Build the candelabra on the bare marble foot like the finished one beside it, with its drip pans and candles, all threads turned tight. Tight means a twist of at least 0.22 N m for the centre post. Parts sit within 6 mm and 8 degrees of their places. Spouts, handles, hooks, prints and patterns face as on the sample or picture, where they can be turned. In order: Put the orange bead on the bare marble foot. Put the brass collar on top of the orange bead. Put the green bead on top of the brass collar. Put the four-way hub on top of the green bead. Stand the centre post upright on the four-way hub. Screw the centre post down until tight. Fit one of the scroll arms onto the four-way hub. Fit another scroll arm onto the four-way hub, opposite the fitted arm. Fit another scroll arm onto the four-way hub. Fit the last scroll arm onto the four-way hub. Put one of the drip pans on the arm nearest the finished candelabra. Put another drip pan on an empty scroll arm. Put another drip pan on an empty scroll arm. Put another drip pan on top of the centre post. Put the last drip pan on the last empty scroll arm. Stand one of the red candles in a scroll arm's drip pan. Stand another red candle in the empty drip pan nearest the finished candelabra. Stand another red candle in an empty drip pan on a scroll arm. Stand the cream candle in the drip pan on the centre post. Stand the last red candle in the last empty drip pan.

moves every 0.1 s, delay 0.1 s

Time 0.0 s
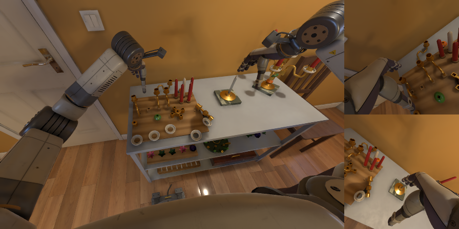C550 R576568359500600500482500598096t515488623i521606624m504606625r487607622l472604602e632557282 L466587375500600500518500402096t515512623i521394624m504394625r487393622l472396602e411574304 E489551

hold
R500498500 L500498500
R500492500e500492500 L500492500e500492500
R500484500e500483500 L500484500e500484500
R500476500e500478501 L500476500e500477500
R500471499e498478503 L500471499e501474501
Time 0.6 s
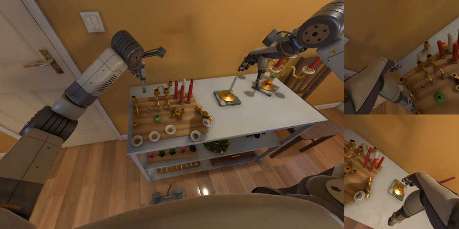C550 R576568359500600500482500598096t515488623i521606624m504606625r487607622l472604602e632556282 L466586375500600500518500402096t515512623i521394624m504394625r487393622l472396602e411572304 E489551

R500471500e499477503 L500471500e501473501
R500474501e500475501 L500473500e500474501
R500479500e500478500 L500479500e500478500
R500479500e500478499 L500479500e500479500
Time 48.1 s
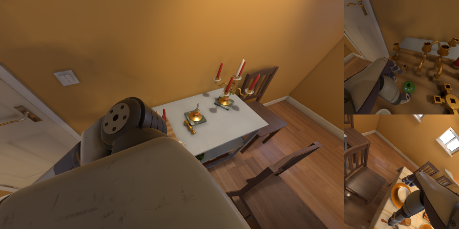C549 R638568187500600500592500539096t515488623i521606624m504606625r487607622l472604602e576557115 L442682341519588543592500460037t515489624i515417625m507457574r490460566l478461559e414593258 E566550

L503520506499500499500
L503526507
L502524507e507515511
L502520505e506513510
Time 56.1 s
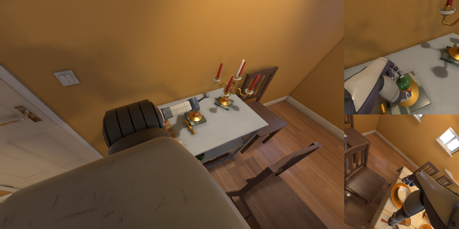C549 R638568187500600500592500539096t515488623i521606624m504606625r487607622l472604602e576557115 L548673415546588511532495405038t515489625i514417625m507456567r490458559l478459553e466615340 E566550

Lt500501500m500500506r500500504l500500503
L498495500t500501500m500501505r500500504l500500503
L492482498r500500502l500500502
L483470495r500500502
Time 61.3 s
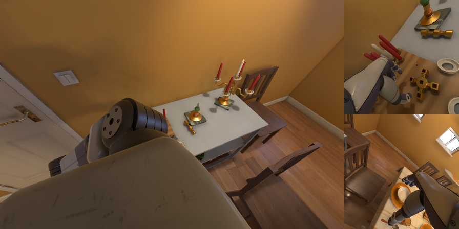C549 R638568187500600500592500539096t515488623i521606624m504606625r487607622l472604602e576557115 L483681354500600501494501400039t516491624i515416625m507456575r490460566l478461560e416605283 E566550

L510508496500499500500e507509502
L519517493499499500500e516518500
L524523492499498500500e522523498
L521524493e519518502
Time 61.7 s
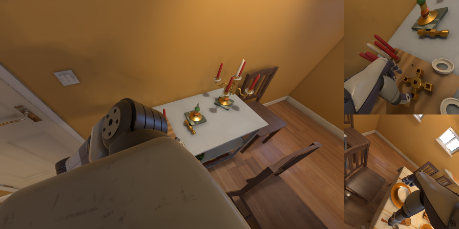C549 R638568187500600500592500539096t515488623i521606624m504606625r487607622l472604602e576557115 L488686352500600500495500400039t516491624i515416625m507456575r490460566l478461560e421610283 E566550

L514523494e513512506
L506519498e505505510
L500511499e501501508
Le500500504
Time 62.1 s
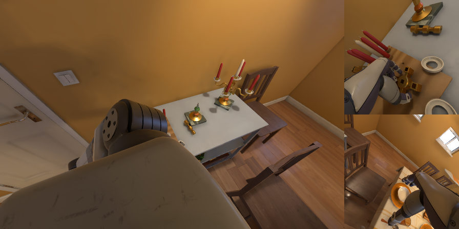C549 R638568188500600500592500539096t515488623i521606624m504606625r487607622l472604602e576557115 L492693351500600500496500400039t516491624i515416625m507456575r490460566l478461560e424613286 E566550

hold
L500500500
hold
Lt499495500i500506500
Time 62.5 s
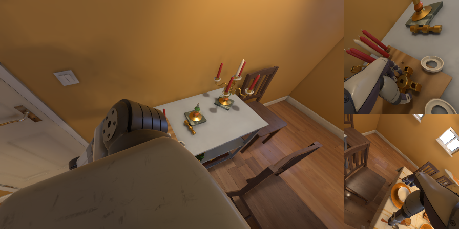C549 R638568187500600500592500539096t515488623i521606624m504606625r487607622l472604602e576557115 L492693351500600500496500400039t516491624i515416625m507456575r490460566l478461560e424613286 E566550

hold
Li500505500
Lt500496500i500505500
Li500505500
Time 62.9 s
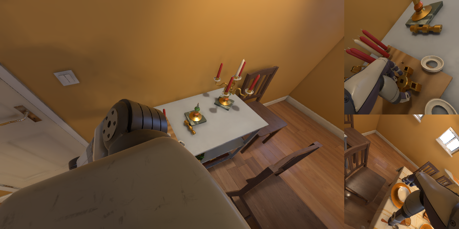C549 R638568187500600500592500539096t515488623i521606624m504606625r487607622l472604602e576557115 L492693351500600500496500400031t515486624i515423625m507456575r490460566l478461560e424613286 E566550

Lt500496500i500505500
Lt500496500i500504500
Lt500496500i500504500
Lt500496500i500504500
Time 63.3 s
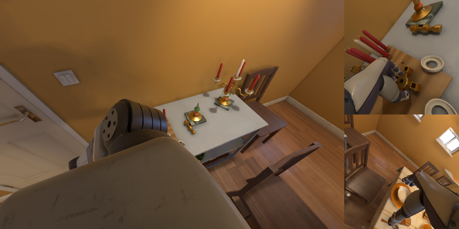C549 R638568188500600500592500539096t515488623i521606624m504606625r487607622l472604602e576557115 L492693351500600500496500400024t515481624i515428625m507456574r490460566l478461560e424613286 E566550

Lt500496500i500499500
Lt500496500i500499500
Lt500496500
Li500504499
Lt501490498i501512498m500500497r500500498l501500498
Lt501483495i502519495r500500497
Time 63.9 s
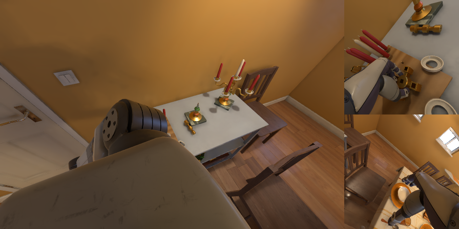C549 R638568188500600500592500539096t515488623i521606624m504606625r487607622l472604602e576557115 L492693351500600500496500400019t515476624i515429625m507456574r490460566l479461559e424613286 E566550

Lt502481495i503519495m500500497r500500497l501500497
L501492501t502480495i503520495m500500497r500500497
L502478502m500500497r500500497l501500497
L509468511500502500500i502519495m500500497r500500497
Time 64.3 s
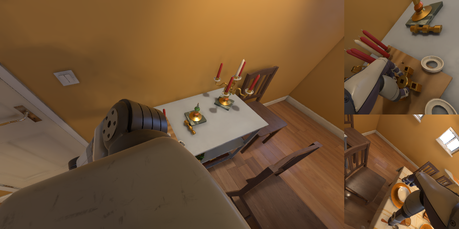C549 R638568187500600500592500539096t515488623i521606624m504606625r487607622l472604602e576557115 L492690351500600500496500400017t515476624i515431625m507456570r490460562l479461556e423612286 E566550

L520466523500504500500m500500497r500500497l500500498
L530469535500506500500t502480494m500500497r500499497l500500498e509504545
L535472540500507500500e514505551
L535473541500507500500m500500497r500499498l500499498e517504551
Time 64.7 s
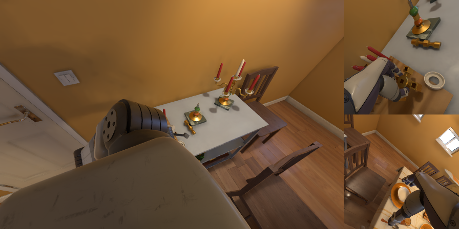C549 R638568187500600500592500539096t515488623i521606624m504606625r487607622l472604602e576557115 L502678362500600500489500401017t515476624i515431625m507456566r490460558l479461553e426613301 E566550

L534474539500507500500e520503547
L534473540500507500500e522500547
L534473539500507500500m500499498r499499499l500499499e524498545
L534473539500507499500e525496544
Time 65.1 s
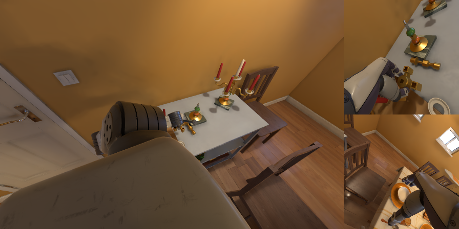C549 R638568188500600500592500539096t515488623i521606624m504606625r487607622l472604602e576557115 L515668378500600500480499402017t515476624i515430625m507456563r490459557l479460552e434614319 E566550

L535474539500507499500e526494542
L534474540500507500500t500480494r500498499l500499499
L534473540500507500500
L534472539500507499500
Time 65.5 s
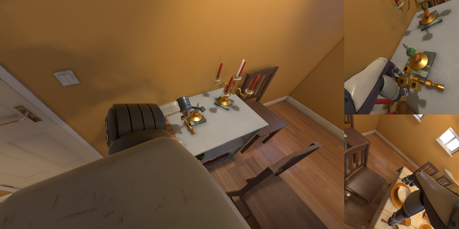C549 R638568187500600500592500539096t515488623i521606624m504606625r487607622l472604602e576557115 L529659393500600499470499405018t515475624i515430625m507455562r490457556l478458551e445611335 E566550

L534473538500507499500
L534473539501507499500
L534474539501507500500
L529482533500506500500
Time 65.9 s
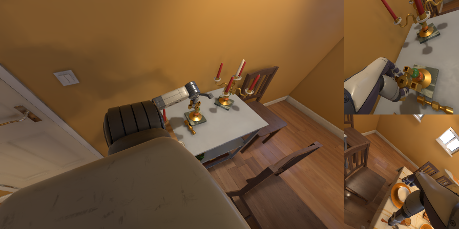C549 R638568187500600500592500539096t515488623i521606624m504606625r487607622l472604602e576557115 L543649409500600499461499408018t514475624i515430625m507455562r490457556l478458550e459606347 E566550

L520498523500504499500
L511507512
L504506504501501500500
hold
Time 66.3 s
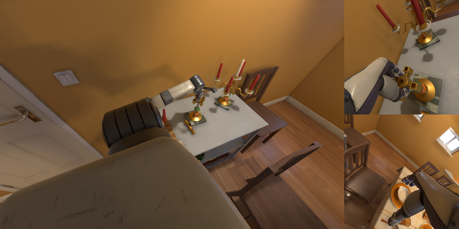C549 R638568187500600500592500540096t515488623i521606624m504606625r487607622l472604602e575557115 L548649415501600499458499409018t514475624i515430625m507455562r490457556l478458550e466605350 E566550

hold
hold
L500505498500500498500t502481495i503520494
L499511497501500497500
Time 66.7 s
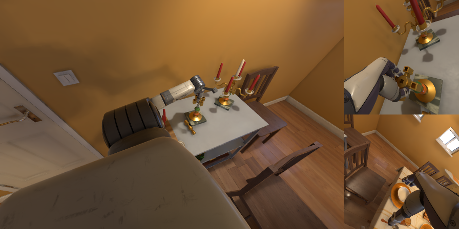C549 R638568187500600500592500539096t515488623i521606624m504606625r487607622l472604602e576557115 L548649415501600499457500410018t514475624i515430625m507455562r490457556l478458550e466605350 E566550

L499515497
L499513499
L500513500
L500512500
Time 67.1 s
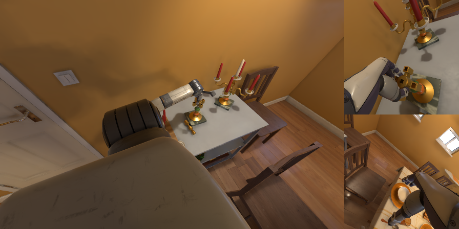C549 R638568187500600500592500539096t515488623i521606624m504606625r487607622l472604602e576557115 L548656415503600500457501410018t515476624i515431625m507455562r490457556l478458550e466608348 E566550

L501507499
L500502499
hold
hold
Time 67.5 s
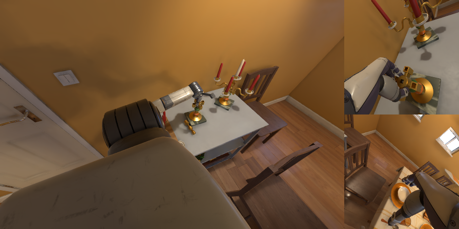C549 R638568187500600500592500539096t515488623i521606624m504606625r487607622l472604602e576557115 L548658415503600500457501410018t515476624i515431625m507455562r490457556l478458550e466608347 E566550

hold
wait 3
L500505499
L500513499
L500515499
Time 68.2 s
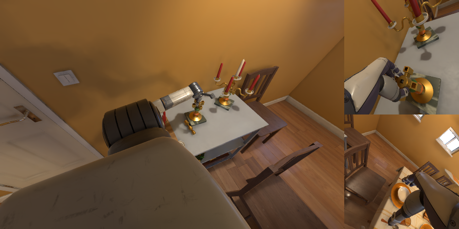C549 R638568187500600500592500539096t515488623i521606624m504606625r487607622l472604602e576557115 L548660415503600500457502410018t515476624i515430625m507455562r490457556l478458550e467609347 E566550

L500512499
L500506499
hold
L499500499
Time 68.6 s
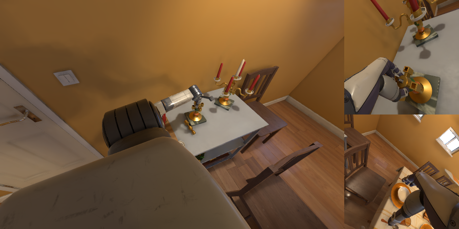C549 R638568187500600500592500539096t515488623i521606624m504606625r487607622l472604602e576557115 L548663415503600500457502410018t514475624i515430625m507455562r490457556l478458550e467610346 E566550

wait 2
Lt501490498i502510498
Lt500501500i500501500
Lt500502500i500498500
L500500500t500504500i500497500
Lt500510500i500492500m500501503r500501502l500501501
Lt500509500i500491500m500502507r500504504l501502505
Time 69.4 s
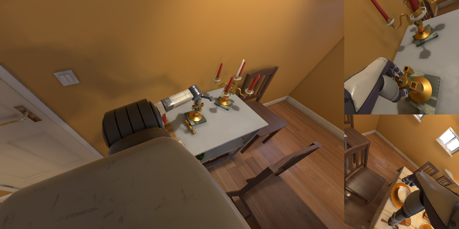C549 R638568187500600500592500539096t515488623i521606624m504606625r487607622l472604602e576557115 L548663415503600500457501410025t514480624i515425626m507455563r490457556l478458551e467610346 E566550

Lt500506500i500495500m500501509r500501505l500501504
Lr500501503l501502504
Lt501500500i500501500m499500505r500499504l501501504
Ll501501504
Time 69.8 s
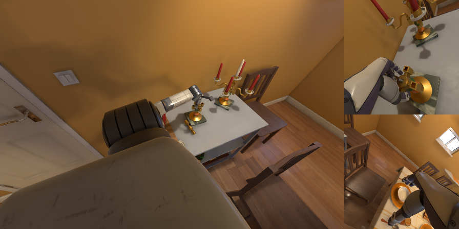C549 R638568187500600500592500539096t515488623i521606624m504606625r487607622l472604602e576557115 L548663415503600500457501410033t514486624i515420626m507457572r490459561l479461556e467610346 E566550

Lr500499503
Lr500500502
Ll500500501
L500498500r500501501
L500488500r500501501
L499477500
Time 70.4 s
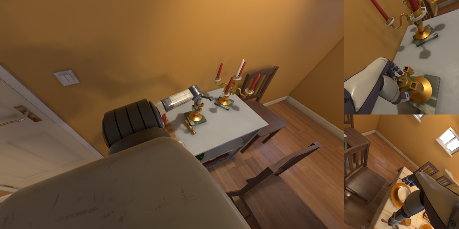C549 R638568187500600500592500539096t515488623i521606624m504606625r487607622l472604602e576557115 L548663415503600500457501410032t515486624i515420626m506457574r490459565l479461559e467610346 E566550

L499472500
L499475500e494489508
L500484500
L500493500
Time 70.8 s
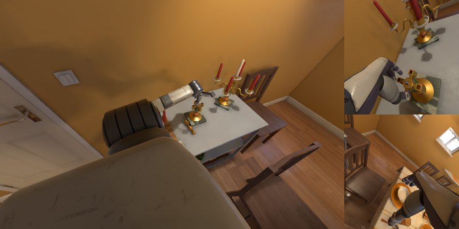C549 R638568188500600500592500540096t515488623i521606624m504606625r487607622l472604602e576557115 L548653415503600501457502410032t515486624i515420626m506457574r490460566l479461559e465606349 E566550

hold
hold
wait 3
L500500501
hold
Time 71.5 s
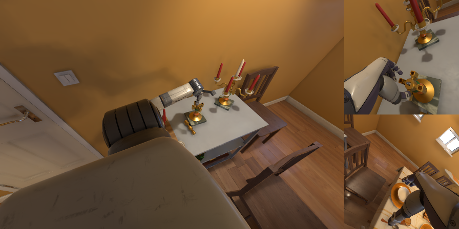C549 R638568187500600500592500539096t515488623i521606624m504606625r487607622l472604602e576557115 L548652415503600500457501410032t515486624i515420626m506457574r490460566l479461559e465606349 E566550

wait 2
Lt500501500i501499500m500500501
Lt500506501i502492501m500499512
Lt500515501i505484501m499489532
Lt500522500i507478499m499460547
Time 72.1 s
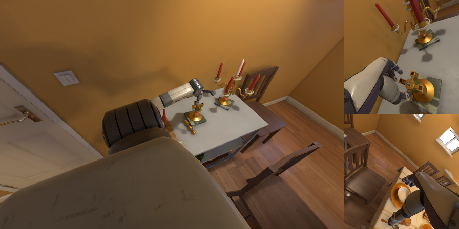C549 R638568188500600500592500539096t515488623i521606624m504606625r487607622l472604602e576557115 L548652415503600500457502410043t515492625i517412627m506456589r490460566l479461559e465606349 E566550

Lt500520498i506485499m501441537
Li504490498m501455518
Lm501474502
Lm501489499
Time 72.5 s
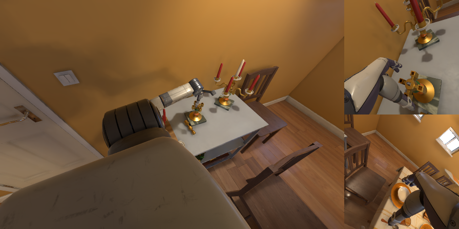C549 R638568188500600500592500539096t515488623i521606624m504606625r487607622l472604602e576557115 L548652415503600500457502410096t515512623i523395625m506400626r490460566l479461559e465606349 E566550

hold
L499500494501503502500t500489502i500512501m500511500
L496501484505509506500t500484502m500512500
L493501475508514509500t500486501i500511500m500512500
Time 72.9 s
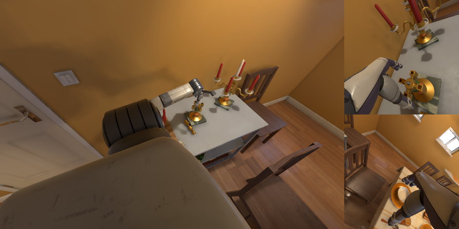C549 R638568187500600500592500539096t515488623i521606624m504606625r487607622l472604602e575557115 L547652412500600502453502412083t515503625i523406626m506404626r490460566l479461559e463606349 E566550

L492502471509516510500t500490499i500509499m500512499
L492504470509516510500t500491500i500510500m500512500
L492507470509515510500t500488500i500511500m500512500
L492511471509515510500t500498500i501500500m500500501
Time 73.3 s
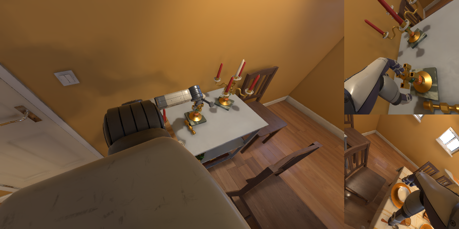C549 R638568188500600500592500539096t515488623i521606624m504606625r487607622l472604602e576557115 L544654402488598517435505424057t515489625i523418626m506418625r490460566l479461559e455604348 E566550

L491517471508516510500t501492499i500502499m500502499r500500499l500500499
L491525471508516510500t500498500i500505500m500505500r500500501l501500500
L491535471509516510500t500497500i500505500m500505500r500500501
L492545473508513509500t500501500i500501500m500501500r500500501l500500501
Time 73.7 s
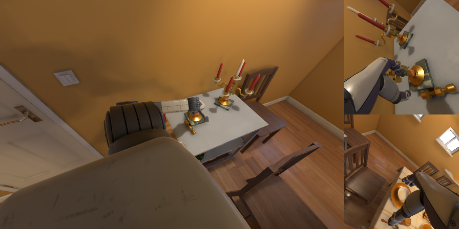C549 R638568187500600500592500539096t515488623i521606624m504606625r487607622l472604602e576557115 L540663391480593532420504440047t515485624i523422625m506422625r490460566l479461559e449604345 E566550

L494552478506511508500t500491499i500503499m500503499r500500499l500500499
L496553483505509506500t500498500i500502500m500502500r499500500l500499500
L497546488504507504500t500494500i500504500m500504500r500500499l500500499
L497532492502504502500t500503500i500500501m500500501r500500501l500500501
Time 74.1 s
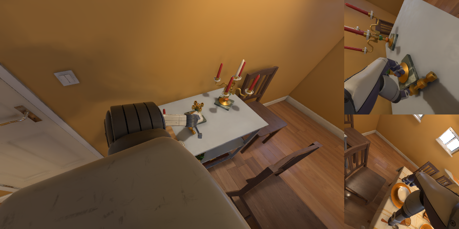C549 R638568187500600500592500539096t515488623i521606624m504606625r487607622l472604602e575557115 L538682384477588541413500451041t515480624i524424625m506424625r490460566l479461559e450611337 E566550

L498516496501502501500m500499500
Li500499500
hold
hold
L499509503
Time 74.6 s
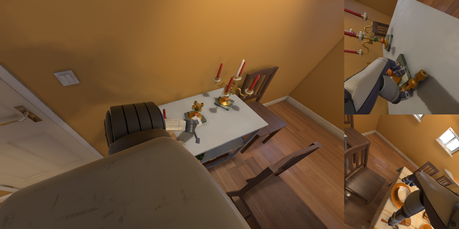C549 R638568188500600500592500540096t515488623i521606624m504606625r487607622l472604602e576557115 L537686383477588543412500453044t515483624i524424625m506424625r490460567l479461560e451613336 E566550

L499519506e507505498
L498525507e509507497
L498522506e508507496
L498519504e507507495
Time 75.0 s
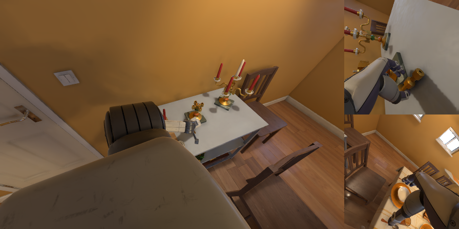C549 R638568187500600500592500539096t515488623i521606624m504606625r487607622l472604602e576557115 L537694385477588542412500453044t515483624i524424625m506424625r490460567l479461560e454615335 E566550

L498515503e506505496
hold
L500503501
hold
